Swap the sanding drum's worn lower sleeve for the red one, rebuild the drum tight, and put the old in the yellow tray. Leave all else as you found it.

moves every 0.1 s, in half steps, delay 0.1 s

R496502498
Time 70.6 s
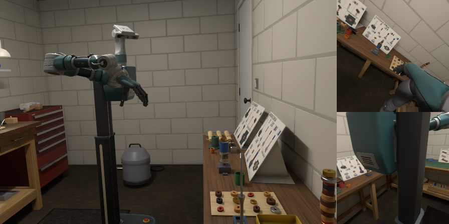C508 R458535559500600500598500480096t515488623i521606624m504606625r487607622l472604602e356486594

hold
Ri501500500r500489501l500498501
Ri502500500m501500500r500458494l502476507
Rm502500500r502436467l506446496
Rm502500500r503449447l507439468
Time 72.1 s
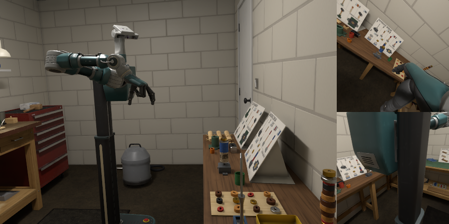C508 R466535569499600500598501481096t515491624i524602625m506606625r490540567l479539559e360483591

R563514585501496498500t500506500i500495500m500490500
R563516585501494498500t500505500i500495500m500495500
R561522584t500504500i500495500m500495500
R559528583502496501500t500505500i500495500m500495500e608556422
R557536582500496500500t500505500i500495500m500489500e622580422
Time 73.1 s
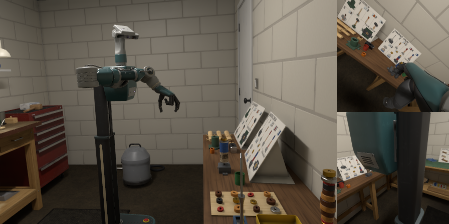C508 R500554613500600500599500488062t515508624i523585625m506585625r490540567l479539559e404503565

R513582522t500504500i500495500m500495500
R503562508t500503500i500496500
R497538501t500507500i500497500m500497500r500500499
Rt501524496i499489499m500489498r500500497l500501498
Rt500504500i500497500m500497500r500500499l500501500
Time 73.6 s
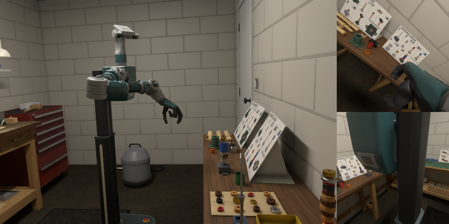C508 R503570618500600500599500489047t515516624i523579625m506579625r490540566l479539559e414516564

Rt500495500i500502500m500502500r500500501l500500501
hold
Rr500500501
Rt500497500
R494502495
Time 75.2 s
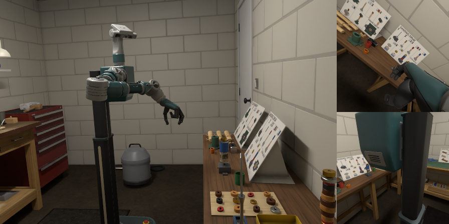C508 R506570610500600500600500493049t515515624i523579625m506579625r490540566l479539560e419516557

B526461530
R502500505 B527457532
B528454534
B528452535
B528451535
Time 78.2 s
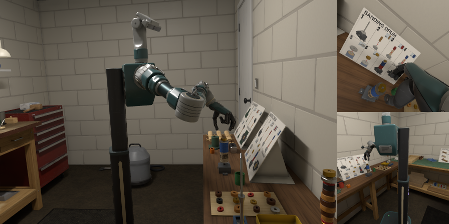C508 R567574578500600501594500465049t515515624i523579625m506579625r490540566l479539560e518535506

R499508506499556502500e559486538
R497508505499548502500e565434521
R497504501499542502500e561412517
R497504501499540502500e553418520
R497506501501548503500e549424527
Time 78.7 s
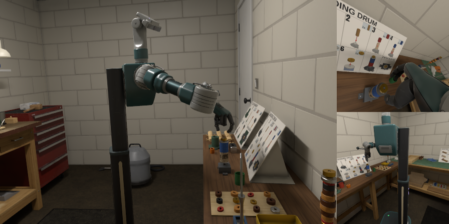C508 R567575579500600500569500428049t515515624i523579625m506579625r490540566l479539560e533530515

R499508502501560503500e550430538
R498508504499566502500e546444543
R498510504499562502500e534464539
R498514504499548502500e521484529
R496518503500526500500e511494514
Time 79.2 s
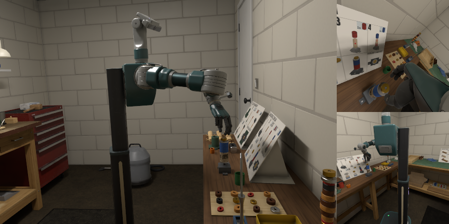C508 R567577579500600500529500404049t515515624i523579625m506579625r490540566l479539560e545514525

R496516503500510500500e505496507
R497508501e500500500
hold
hold
hold
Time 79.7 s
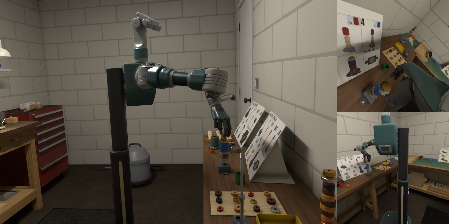C508 R567580579500600500517500401049t515515624i523579625m506579625r490540566l479539560e547513527

hold
hold
R497498505
R497498510
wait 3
R499514502t500502500i500499500m500499500e503494504
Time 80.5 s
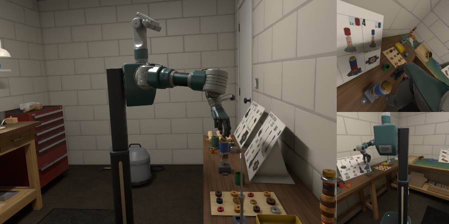C508 R567580580500600500517500401049t515515624i523579625m506579625r490540566l479539560e547514528

R501528503t500504500e506492510
R501530503t501513499i500494500m500494499r500500498l500500498e504496504
R497524501t500504500i501496500m500496500r500500499l501500500e501506503
R496512500t500503500i500495500m500496500e500502500
Rt499501501i500495500m500496501r500500501l500500501
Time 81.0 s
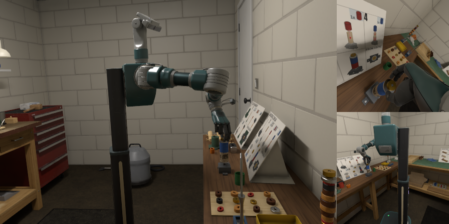C508 R567586580500600500517500401036t516523624i524574625m506574625r490540565l479539559e548513530

R498498504m500496500
Rt500503500i500495500m500495500
Rt500505500i500495500m500499500
Rt500505500i500495500
Rt500504500i500495500
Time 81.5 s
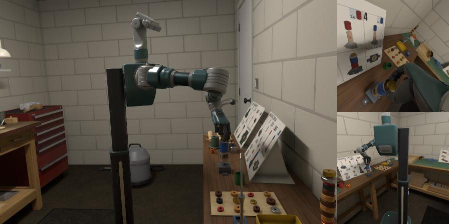C508 R567586580500600500517500401029t515526624i523568625m506571626r490540566l478539560e549513530

Ri500498499m500498499
Rt501512496i499493498m500493498r500500498l501500498
Rt501509497i499495498m500495498r500500497
R497500501500496500500t501510497i499494499m500496499l501500497
R497500501500472500500t501510497i499493498m500496499r500500497
R495500502500444500500t501512497r500500497l500501498
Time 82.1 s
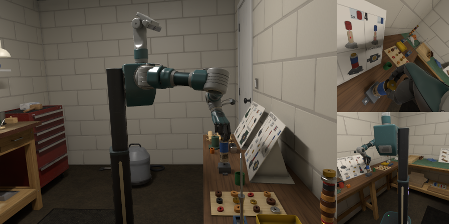C508 R568586581500600500518500402023t515529624i524566625m506568624r490540564l479539558e549513530

R493500501501412498500t501513497i499493499m500495499l500501498
R493500501503390499500t499513496i499493498r500501498e455470437
R491498500503378499500t497514496i499492498m500494498r500501498l500501498
R489500499501376498500t497515496i499491498m500493498
R489498499501374498500t497516495m500492497r500501498
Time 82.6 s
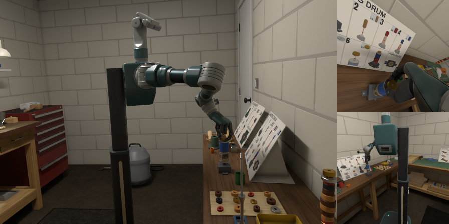C508 R568587581500600500576500435020t518531624i523565625m506568625r490540561l479540555e540508518

R491498500501378498500t498517494i499490497
R493498501502392496500t498517494i499489497m500490497l500500499
R494498499502408496500
R496498500503418499500t499519493m500488495r500501499
R498498499503428499500i498488496m500487495
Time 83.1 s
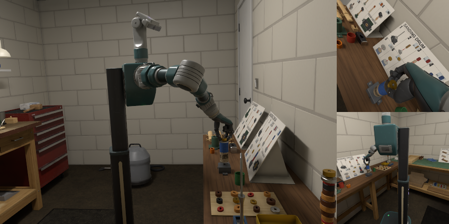C508 R567587580500600499595500532019t516532624i524565625m506569625r490542559l478541553e516506499

R500496500503440499500t500521492l500501499
R500496500501446498500
R503498499501448498500t501523491i498488496m500486495r499500499e506480505
R503498499501448498500e511488505
R505498498499446497500e508506502
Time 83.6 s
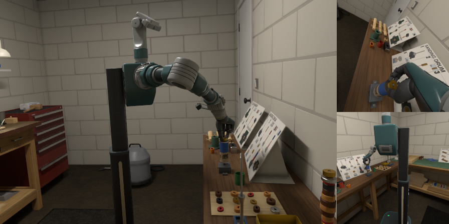C508 R566587579499600500557501582019t515532624i524564625m506568625r490542558l478542552e513503497

R505498498499444497500t500524490r500501499l501500499
R505498498499444497500e519520507
R504498500498438499500
R505498498498418499500
R507500499500398500500
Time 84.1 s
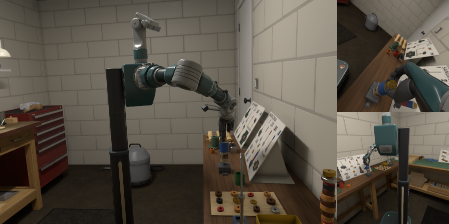C508 R566587579500600499509501600019t517532624i524564625m506568625r490543556l478542551e518505500

R506500501500386500500
R508500502498378499500t498523491m499486494r500500499
R507500504498376499500
R505500503498376499500
R504500504498376499500
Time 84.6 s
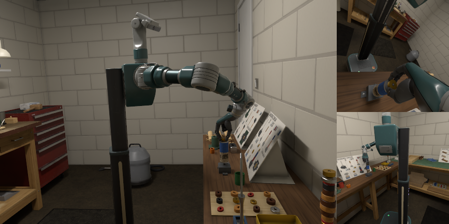C508 R567586579500600500428500569019t517533623i524564625m506568625r490543556l478542551e537508514

R502500505498374499500e556496575
R502500505498374499500e547486571
R499500506496380498500t498518494i498490497m500488496
R497500505496410498500t499507498i499496499m500495499e523488538
R498500504498444499500t501500500i500501500m500501500
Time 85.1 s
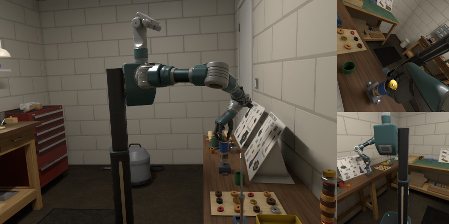C508 R568586580500600501410500457019t516532624i524564625m505568625r490543556l478542551e550507532

R496500503498474499500t500499500
Rt500499500i500502500m500502500
R497500501498498499500t499498500i500502500m500502500
Rt499494500i500505500m500505500r500500501l500500501
Rt498489500i500509500m501507500r500498504l500498504
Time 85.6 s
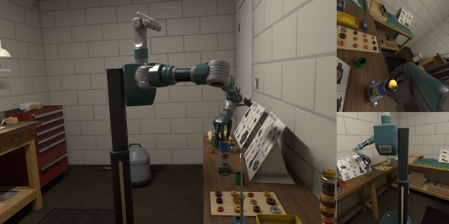C508 R568586580500600500424500435023t517530624i524567625m505570625r490543556l478542551e551505535

Rt499491500i500509500m501505500r500499503l500499503
Ri500504500m501501500r500498506l501498505
R497498501500508500500m500498500l500500503
R495496502500530500500t500499500m500498500r500500504l500500503
R493496501500558500500r500500502l500500502e489502477
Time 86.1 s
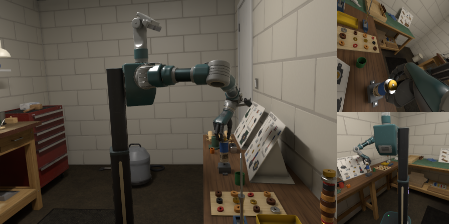C508 R568586580500600500423500436041t516520624i524575625m506575625r490540562l479540556e551506535

R494498499500588500500r500500502
R496498498500610500500r500500502l500500501
R498498499500620500500r500500502l501500501e458508437
R497498501500622500500
R496498503501622498500i500499500
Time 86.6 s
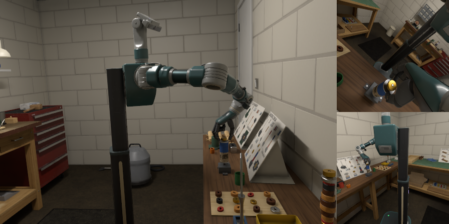C508 R567586580500600499401500511041t516519624i524575625m506574625r490541565l478540558e545508524

R494496504503622499500l500499501e426500420
R494496504503622499500
R496498504503618499500
R496498504503612499500e421498443
R496498504503604499500
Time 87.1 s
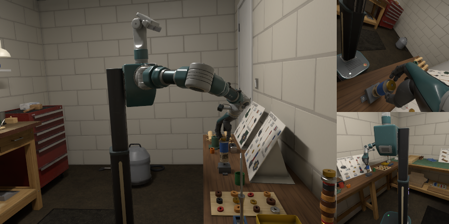C508 R567586580500600499463501593040t516519624i524574625m506574625r490541566l479539560e526508505

R496496504503588499500
R496496504503574499500
R495496506502566501500
R495498506502562501500
R495498506500562500500
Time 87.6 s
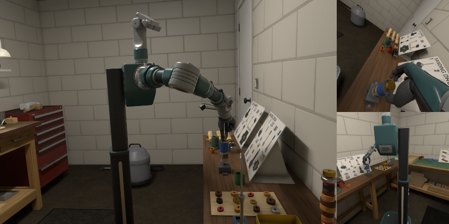C508 R567586580499600500539501592040t516519624i524574625m506574625r490541566l479539560e513507497

R495498506500562500500
R497498505500564500500
R498500504499568502500
R498500504499580502500e513534509
R501498503500590500500e520570519
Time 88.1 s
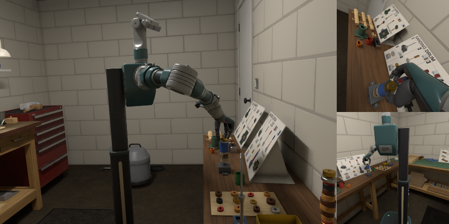C508 R567586580499600500583501556040t516519624i524574625m506574625r490541566l479539560e512509497

R499500502500608500500t500503500i499498500m500499500
R502500501500624500500t499500500i499500500m500500501
R505498503498626499500t500504500i499498500m500498500
R504500502497622501500t499500500i500499500m500499500e587560586
R499502502496608503500t500504500i500496500m500495500
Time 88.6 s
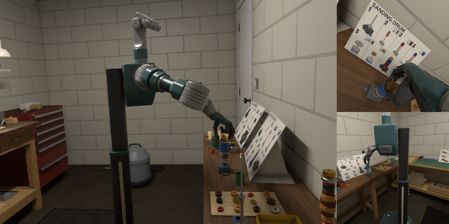C508 R567586580500600501594500465038t515521624i523573625m506574626r490541566l479539560e526526508

R499500502498588504500i501496500m500495500e557514564
R496502500498574504500t500504500i500496500m500495500e559464552
R498500499498570504500t500503500i500495500m500495500e558436545
R498498499498568504500t500503500i500495500m500499500e547444541
R497498501499554502500t500503500i500495500e529466528
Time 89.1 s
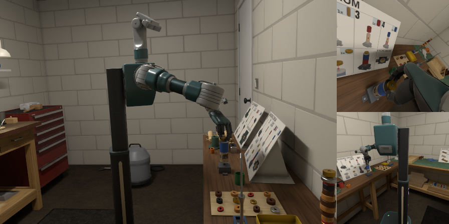C508 R568586580501600501541500409028t515525624i524568625m506568626r490541566l479539560e542526524

R497498501499530502500t500503500i500501500m500500499
Rt500506499i499496499m500495498r500500499l500501499
Rt501515496i499492498m500490497r500500497l501501498
Rt502519494i499489497m500489497l501500497
R496500503498490499500t502517495i499491497m500492497r500500497l501500497e503486499
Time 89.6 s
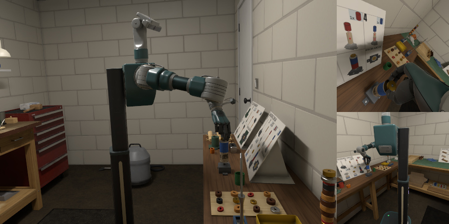C508 R568586580500600500516500401023t515528624i524565625m506567625r490541565l479539559e546522528

R495500502500464500500i498491497m500492497r500500497e500464491
R494498504500432500500t500515496m500492498r500500497l501500498
R492498503500404500500r500500497l500500498e470468449
R491498504501384498500t500517495m500491497r500500497l500500498
R489498504503376499500
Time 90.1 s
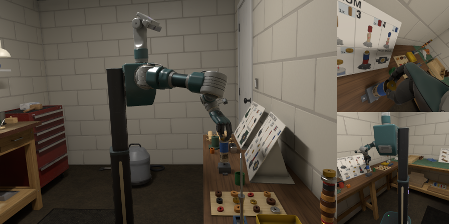C508 R568586580500600500556500417022t516528624i524564625m506566625r490540561l479539555e544515523

R487498503501374498500r500501497l500501498
R487498503501374498500
R487498503502382496500
R490496502504398497500t500514496i499489497r499501499l500501499e410482444
R490498502503410499500e434484462
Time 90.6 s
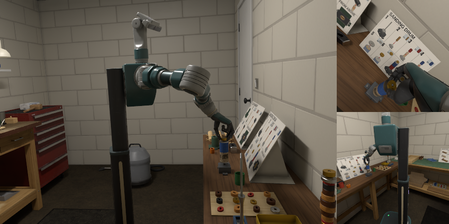C508 R567586580500600499599501512022t515530624i524566625m507568626r490541557l479540552e521510501

R493498501503418499500e454488475
R494498499503428499500t502512496m499488496r500501499l500501499
R496498498502438496500
R498498499501442498500
R499498497501442498500t503513496i498492498r500501500
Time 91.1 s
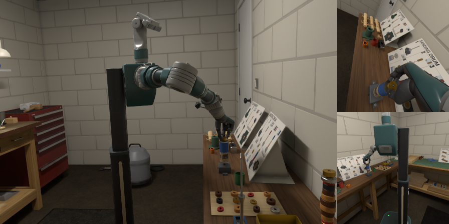C508 R566586580500600499568501573020t514530623i524563625m506568626r490542556l478542551e511507496

R501498498501440498500
R502498496499440497500
R501498498498438499500
R502500496500432500500
R502500496500414500500
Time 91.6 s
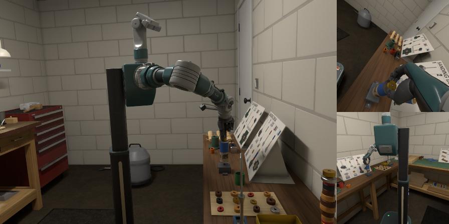C508 R566586579500600499520501598020t516530624i524564625m506567626r490543556l478542551e515506498

R502500496498396499500
R504500497498384499500
R504500497497378501500
R505502498497376501500
R504502500498376499500t499513496
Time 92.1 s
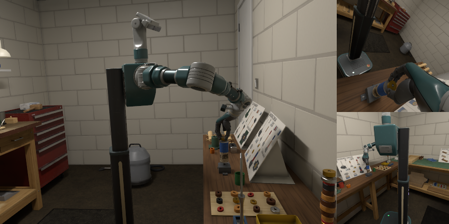C508 R567586579500600500443500582020t516530623i524564625m506567626r490543556l478542551e532508510

R504500502498376499500e566500578
R504500502498376499500
R503500504498376499500e547488568
R500500504498380499500t500510497i499494498m500492497
R498500504497412501500t500504499i500498499m500497499
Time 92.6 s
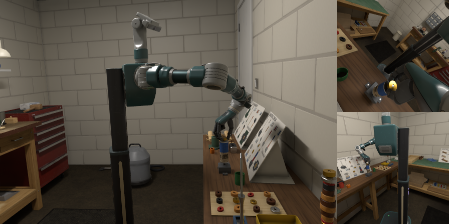C508 R568585579500600501403501475020t515530623i524563625m506567625r490543556l478542551e548507528

R498500504497448501500t501500500i500501500m500501500
R499500502498476499500t500499500i500502500m500502500
R497500501500496500500t500499500i500503500m500503500
R497500501500524500500t499498500i500503500m500503500
R496500503500552500500t499495500i500507500m500505500r500499501l500499501e492502485
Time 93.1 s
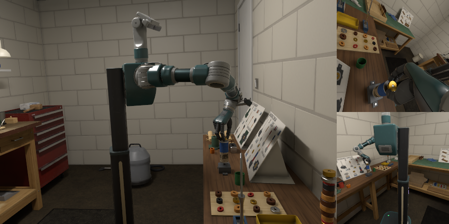C508 R568586579500600500423500436025t516527624i524565625m506569625r490543556l478542551e551506533

R496500503500582500500t499493500i500508500r500500503
R497498501500606500500m501503500r500498506l501498505
R496498500500620500500r500499503l501499503e459512439
R496498500500622500500r500497504l501499506
R495498502500622500500r500498504e442498428
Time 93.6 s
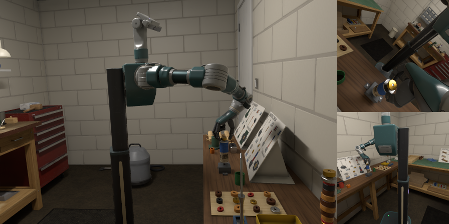C508 R568586579500600500400500506039t515520624i524574625m506574625r490541561l478540555e545509524

R494498504502622501500l500499504
R496496504503622499500l500500502
R496496503503622499500t500500501r500501501l500500501e415496429
R496498503503614499500r500501501
R496496504503606499500
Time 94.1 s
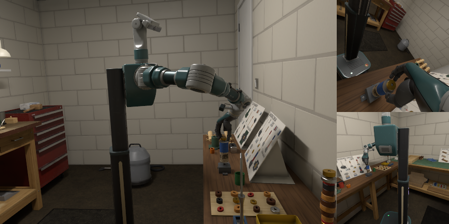C508 R567586579499600499459501591039t515520624i524574625m506574625r490540565l478539559e527508506

R496498504503592499500r500500501
R496496504503578499500
R495498506500566500500
R495498506500562500500
R493498505502562501500
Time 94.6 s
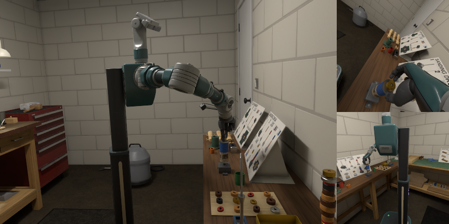C508 R567586579499600499537501593039t515520625i524574625m506574625r490540566l478539559e513508497

R494498504502562501500
R496498504500562500500
R496500504500562500500
R498500504500570500500
R499500502499580502500
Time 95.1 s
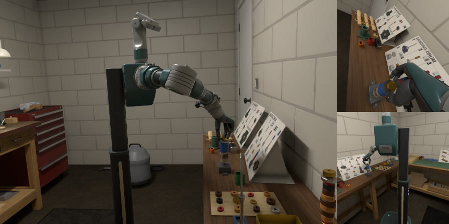C508 R567586580499600500581500559039t515520625i524574625m506574625r490540566l478539559e511509496

R500498504499590502500e558512531
R501500503499604502500
R502500501497614501500e598522569
R502502501497620501500
R502498501497622501500t500504500i499497500m500496500
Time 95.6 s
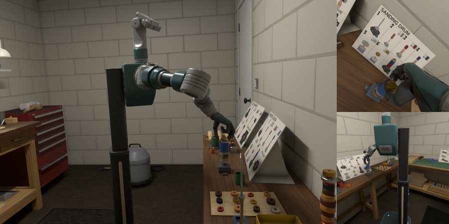C508 R567586580500600501598501478039t515520625i524574625m507574625r490540566l478539559e527514506

R500500500498624504500t500506500i499496500m500495500e573532583
R498500499498618504500t500506500i500496500m500495500
R499498502496596503500t500506500i500496500m500495500e538522555
R497500501496568503500t500505500i500496500m500495500e526504538
R497498501499536502500t500505500i500496501m500495500
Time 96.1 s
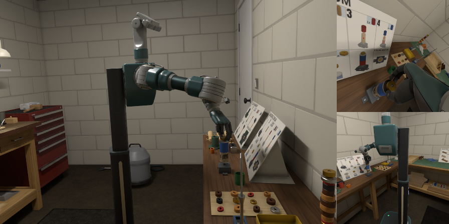C508 R567586580501600501532501405028t515526625i524570625m507568625r490540566l478539559e544522525

R497498501499514502500t501500499i500496500m500499499
Rt501500499i500495500
Ri500494499
R496500503500492500500t501506499i500498499m500497499e500488496
R496500503500468500500t501513498i499497499m499494499r500501498l501500498e500468491
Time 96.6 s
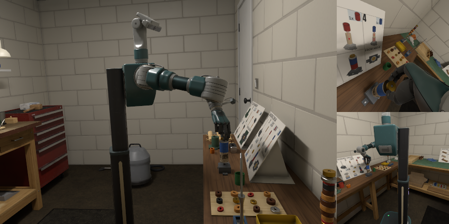C508 R567586580500600500516500401025t515526624i524564626m507567625r490540566l478539559e546521528

R494498504500440500500r500500497
R495498502500410500500t500512497i499495499m500494498l501500497e473466455
R493500501501388498500t499512496i499493498m500493497r500500497
R492498503501378498500t498514496i499492498m500492497r500500497l500500498
R489498504501376498500t498516495i499492497m500492497r500500497l500500498
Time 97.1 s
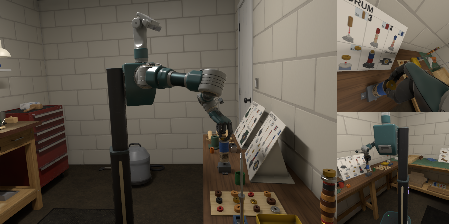C508 R568586580500600500570500428021t517529624i524564625m506566625r490540563l479539557e541514520

R489498504501374498500i499491497m500491497r500500497l500500498
R489496504501378498500l500501498
R492496503504394497500r500501497l500501498
R492498503504408497500
R493496501503418499500t500514496m500489496l500501498
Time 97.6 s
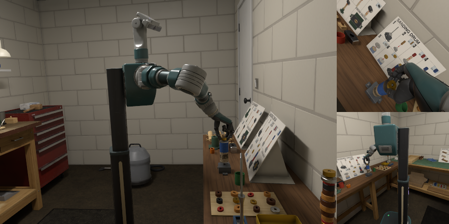C508 R567586580499600499597501525020t515531624i524564625m506568626r490540559l479540553e517509500

R495496502503428499500m500488496r499501499
R497496501503436499500
R497496501501440498500
R497498501501440498500t502514496r500501499
R500498500501440498500
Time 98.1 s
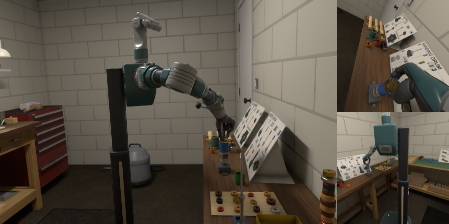C508 R567586579499600499562501579020t513530624i524563625m506568626r490541557l478541552e511507496

R500498500501440498500
R500498500498438499500
R500498500498432499500
R501498498500414500500
R501500498500396500500
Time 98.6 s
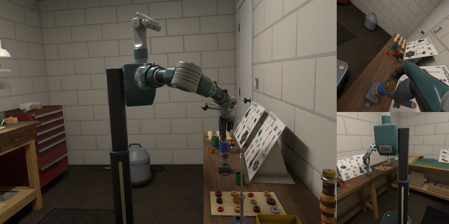C508 R567586579500600499510501600020t515530624i524563625m506566626r490542556l478541551e517507499

R501500498498384499500
R501500498498380499500
R500500500498376499500e583500575
R500500500498376499500
R500500500498376499500
